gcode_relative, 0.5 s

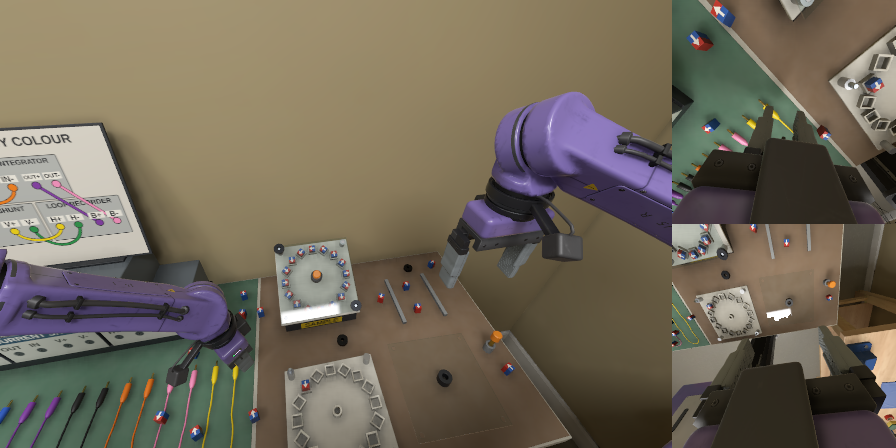R 360 -290 341, 0 0 -100, 0 -100 0, 94. L 440 131 69, 7 -9 -99, -80 -60 0, 31. Base. Camera 135 -17 652, 77 -16 -62, -20 -98 0

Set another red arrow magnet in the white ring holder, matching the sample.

T2 G91 G1 X47.4 Y94.7 Z-9.4 A-3.6 B-3.3 C27.5 S30.9
